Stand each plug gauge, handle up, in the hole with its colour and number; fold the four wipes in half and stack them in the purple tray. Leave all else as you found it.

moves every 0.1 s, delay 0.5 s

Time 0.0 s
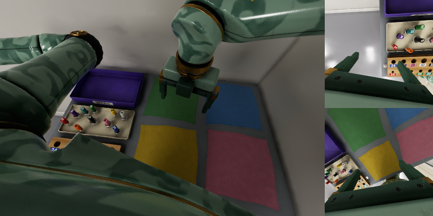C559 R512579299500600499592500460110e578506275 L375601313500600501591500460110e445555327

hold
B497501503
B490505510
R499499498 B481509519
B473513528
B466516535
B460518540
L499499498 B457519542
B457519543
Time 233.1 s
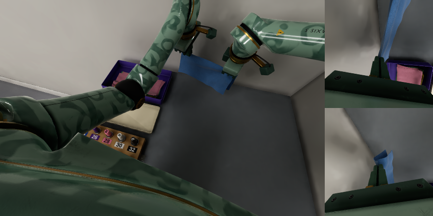C559 R563594345525591534445542428002e593523272 L527593375525591533445542428002e473578307

B489535567
B489533563
B490528555
B493521541
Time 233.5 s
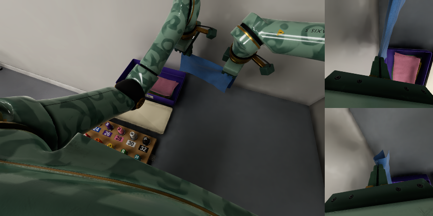C559 R563594345525591534445542428002e593523271 L527593375525591533445542428002e473578307

B497513524
hold
hold
R502500499500500500500
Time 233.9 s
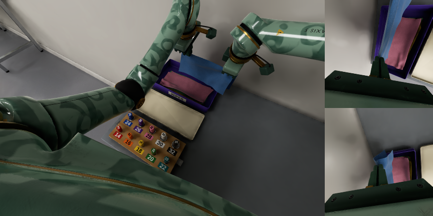C559 R564593345525591534445542428002e594523271 L528593375526591533445542428002e474578307

hold
hold
hold
hold
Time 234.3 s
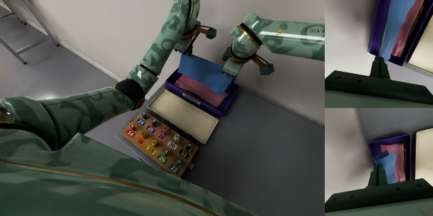C559 R563594345525591534445542428002e593523271 L528593375525591533445542428002e473578307

hold
R499499499
hold
hold
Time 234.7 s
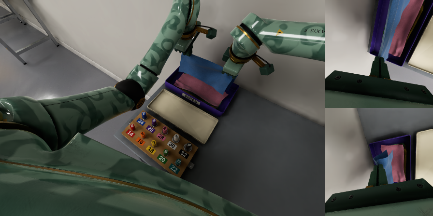C559 R564594345525591534445542428002e593523271 L528593375525591533445542428002e473578307

hold
hold
hold
hold
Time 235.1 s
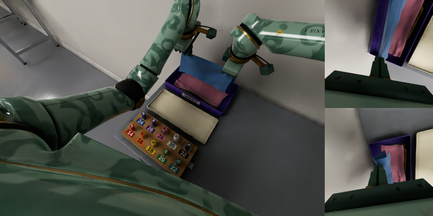C559 R563594345525591534445542428002e593523272 L528593375525591533445542428002e473578307

hold
hold
hold
hold
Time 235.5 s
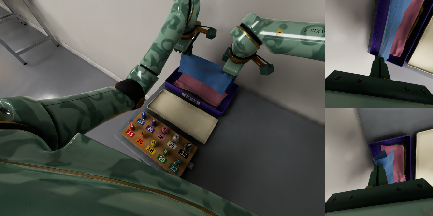C559 R563594345525591534445542428002e593523272 L528593375525591533445542428002e473578307

hold
hold
hold
hold
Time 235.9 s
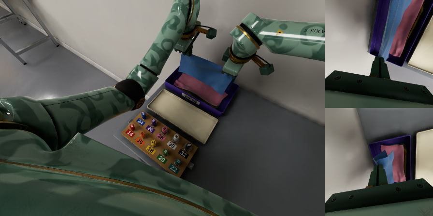C559 R563594345525591534445542428002e593523272 L528593375525591533445542428002e473578307

hold
hold
hold
hold
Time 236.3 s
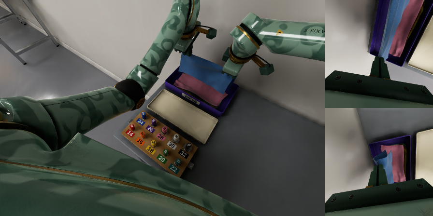C559 R563594345525591534445542428002e593523272 L528593375525591533445542428002e473578307

hold
hold
hold
hold
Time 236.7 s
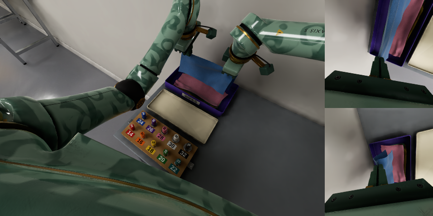C559 R563594345525591534445542428002e593523272 L528593375525591533445542428002e473578307

R501500501 L501500500
R502500502501500499500 L502500502501500499500
R503501503502500499500 L503501503502500499500
R503501504502500499500 L503502504502500499500
R505502505501500499500 L504502505502500498500
R506503506501500498500 L506502506
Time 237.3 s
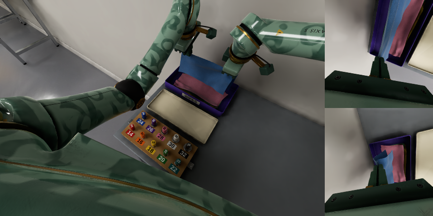C559 R563594345525591534445542428002e593524272 L528593375525591533445542428002e473578307

R506503508502500498500 L507503508502500499500
R507503509 L507503510
R508503509502500499500 L507504510502500499500
R508503509 L507504509502500498500
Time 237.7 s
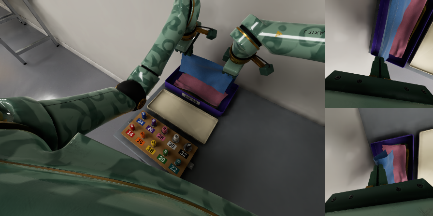C559 R565594347526590536446544429002e593524272 L529594376527590535445544429002e475578306

R508504509502500499500 L508504509
R508504509502500498500 L508504509502500499500
R509503509 L508504510502500499500
R508503510501500499500 L507503510502500499500
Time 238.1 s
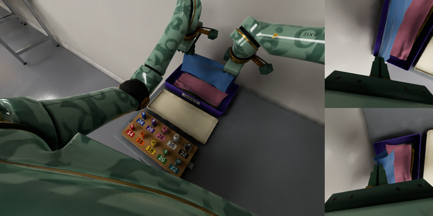C559 R568596350528589537446547430002e592526273 L532595380528589537446546430002e478576306

R507503510502500499500 L507503509502500499500
R508504509 L508504509502499498500
R508505509502500498500 L508505510
R508506508 L507507509502500499500
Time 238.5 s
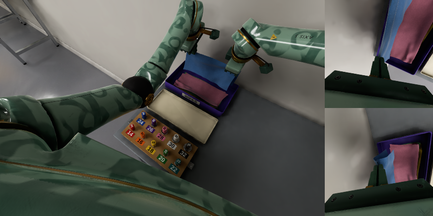C559 R571598355530587539447549431002e590529273 L536598384530587538446549431002e481573307

R506508507502500499500 L505508507
R504509506502500499500 L504510505502500499500
R503510503 L503510503502500498500
R501512500501500498500 L501512501
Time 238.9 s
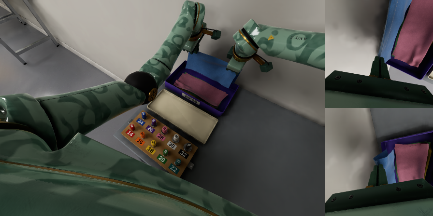C559 R575600359531586540448551432002e589531275 L539600389531586540448551432002e483568308

R498512497 L497511497501500499500
R495509494 L495509493
R493507491 L493508491
R493506489 L493506490e492516493
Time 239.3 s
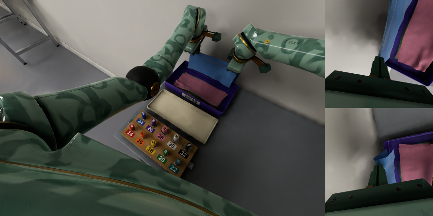C559 R577604362532585542448553433002e587535275 L542604392533585542448553433002e484567308

R493506489 L492506490
R492506490 L492506490
R492506490 L492505490
R492506490 L492505490
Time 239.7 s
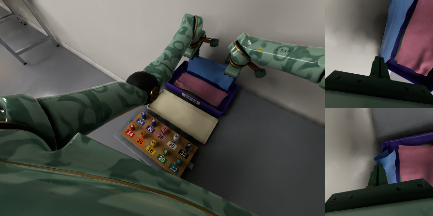C559 R576608361533584543449555433002e587537275 L540608390534584543449555434002e483572305

R492506489499500501500 L492506490499500501500
R493506490497500502500 L493507490497500502500
R493506490497500503500 L493507490497500503500
R493506490497500503500 L493507491497500503500
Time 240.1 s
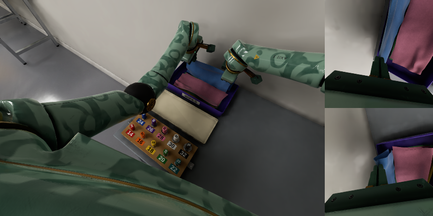C559 R573611357533584543449555433002e588537274 L537611386534584543449555434002e480579302

R493507490497500503500 L493507490497500503500
R493507491496501502500 L492506490497500502500
R493507491496500502500 L492507491497500502500
R493507490497500502500 L493507491496500503500
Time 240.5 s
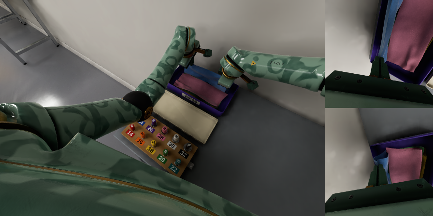C559 R570614352532585541448552432002e589538274 L534614382532585541448552433002e478583299

R493507490497500503500 L494507491496500503500
R493508490497500503500 L493507490497500502500
R493508491497500502500 L492507490497500502500
R493507491497500502500 L492508491497499503500
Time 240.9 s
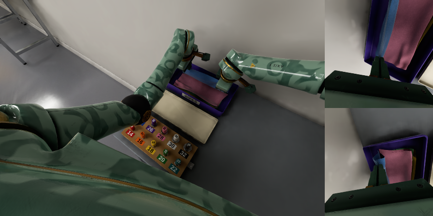C559 R567617349529589537446546430002e589539274 L531617378529588537446547430002e476585298

R493507491496500502500 L493508492497500503500
R494508491496500503500 L494509491496500503500e494503501
R494509492497500503500 L494509491496500503500
R494510492497500502500 L494509492497500502500
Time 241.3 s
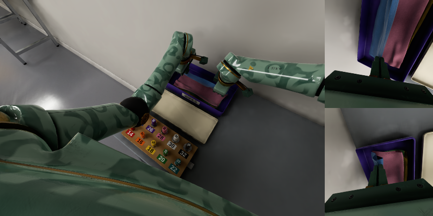C559 R564621344525591533444541428002e590541273 L528620374526591533444542428002e475587296

R494509492497500502500 L494508493497500502500
R494509492497500503500 L494508493497500502500
R495508493497500503500 L495508493496500503500
R496508494496500503500 L495508494496500503500
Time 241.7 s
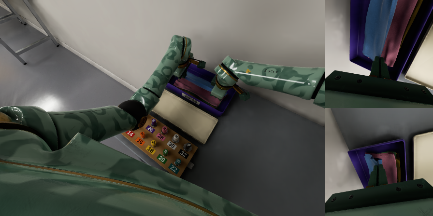C559 R561624341522594528443535426002e590543273 L525624371522593528443536426002e473588296

R497506496497500502500 L496506495497500503500
R497505496497500502500 L497505496497500502500
R497503496 L498503497
R498502497 L498502498
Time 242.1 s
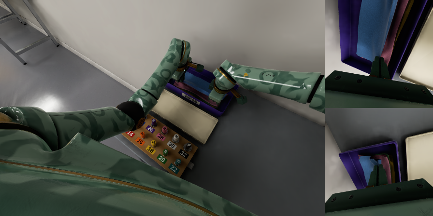C559 R558628338518595524442530425002e589545273 L523628368519595524442530425002e472589295

L499501498
hold
hold
hold
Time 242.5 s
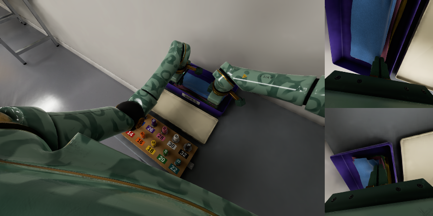C559 R557631336515597519441524423002e589547273 L521631366515597519441525423002e472589296

hold
hold
hold
R501500500500500500514 L500499500500500500514
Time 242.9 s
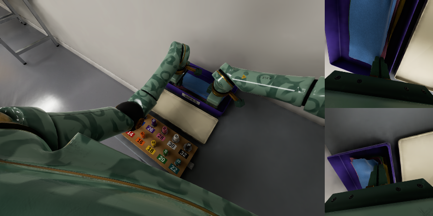C559 R557631336515597519441524423002e589547273 L521631365515597519441525423002e472589296

R501500501 L501499501
R501499501
R501499501 L501499501
hold
R500499500
R499497500 L500497500
R499494499 L500494500
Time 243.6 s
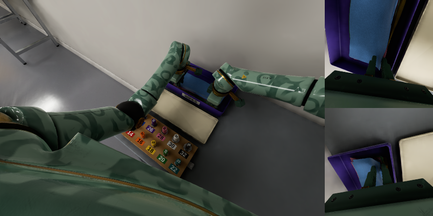C559 R557631336515597519441524423016e589547273 L521631366515597519441524423016e472589296

R499490499 L499491499
R500487499 L499488499
R500483499 L500485499
R500480499 L500482500
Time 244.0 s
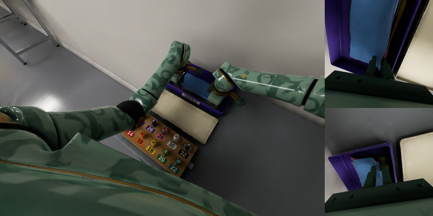C559 R557631336515597519441524423016e589547273 L522631366515597519441524423016e472589296

R499477499 L499479499e496495509
R500475499 L499477499e494495510
R503475496 L497476499
R507477491 L494477499
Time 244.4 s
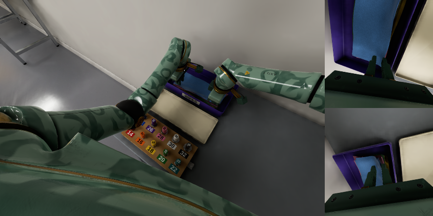C559 R557626336515597519441524423016e590543273 L521626366515597519441525423016e472588297

R511481487499500501500 L489480499
R515486484499500501513 L484482499500500500513
R517489483 L480485500
R518490483499500500527 L479487499499500500522
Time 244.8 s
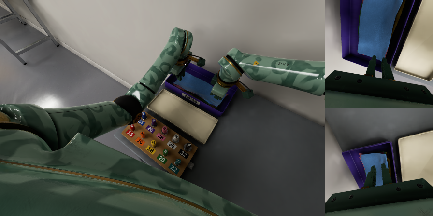C559 R558616335515597519441525423016e593536272 L521617365515597519441525423016e470587300

R518491482 L479488499
R517491482499500500513 L478489499500500500514
R517491482499501501500 L478489499
R517491482499501501514 L478488499500500501513
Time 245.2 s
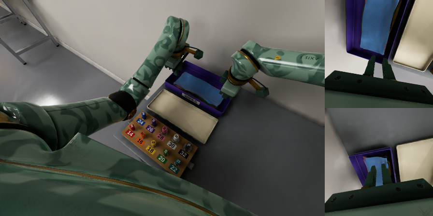C559 R564609329514597519441524423029e601531267 L514609365515597520441525424029e464586304

R518491482 L479488499
R517491483499500500513 L480489499499500500514e477495509
R515491484 L481490499
R514492485499500500514 L482490500500500500513
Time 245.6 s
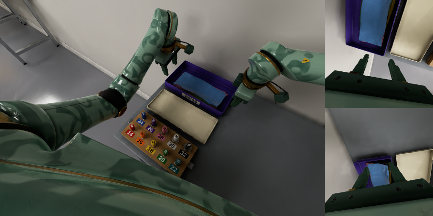C559 R571605322514597518440523423056e609528259 L505604365516597520441525423057e455587306

R512494488 L486492500
R509495490499500501513 L488493499500500500513
R506496493 L491495499
R505497496 L494497500
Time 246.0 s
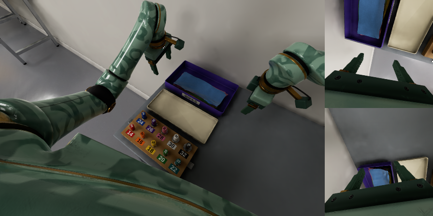C559 R579601314513598518440522423083e615525251 L496600365515597519441524423083e446585310

R503498498 L497498500
R501499499
hold
hold
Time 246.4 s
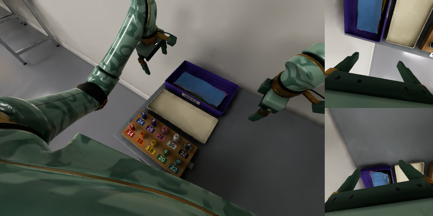C559 R583599310512598517440521423110e619523246 L491597365515597520441525424109e441584311

hold
hold
hold
hold
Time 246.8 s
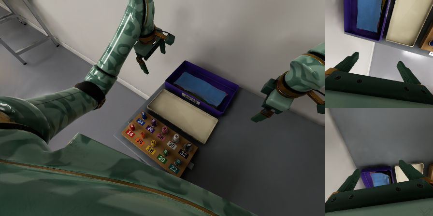C559 R584599310512598517440521423110e619523245 L491596365515597519440525423109e440584311

hold
hold
hold
hold
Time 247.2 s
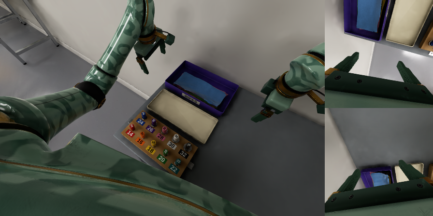C559 R584599310512598517440521423110e619523245 L491596365515597519441525423109e440584311

hold
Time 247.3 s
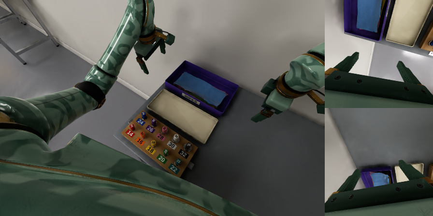C559 R584599310512598517440521423110e619523245 L491596365515597519441525423109e440584311

hold
hold
hold
hold
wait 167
done
